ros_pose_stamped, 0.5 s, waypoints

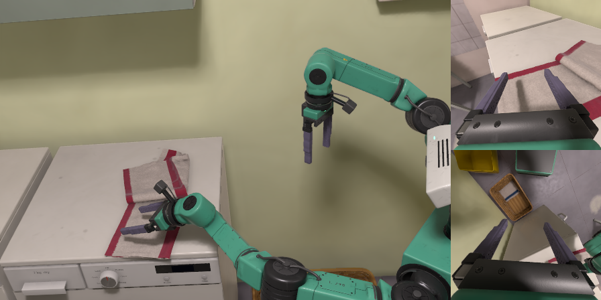R 446 -65 1054, 0 0 -100, 0 100 0, 80. L 787 310 911, 87 24 -43, 27 -96 1, 80. Camera -108 875 1799, 57 -60 -56, -76 -64 -8
right_pose: {position: {x: 0.4457, y: -0.0654, z: 1.0540}, orientation: {x: 0.000, y: -1.000, z: 0.000, w: 0.001}}
right_gripper: {position: 0.0800}
left_pose: {position: {x: 0.7866, y: 0.3105, z: 0.9107}, orientation: {x: -0.836, y: -0.118, z: -0.531, w: 0.071}}
left_gripper: {position: 0.0799}

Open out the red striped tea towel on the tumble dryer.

right_pose: {position: {x: 0.4459, y: -0.0654, z: 1.0538}, orientation: {x: 0.000, y: -1.000, z: 0.000, w: 0.001}}
left_pose: {position: {x: 0.7806, y: 0.3854, z: 0.8987}, orientation: {x: -0.836, y: -0.153, z: -0.518, w: 0.095}}
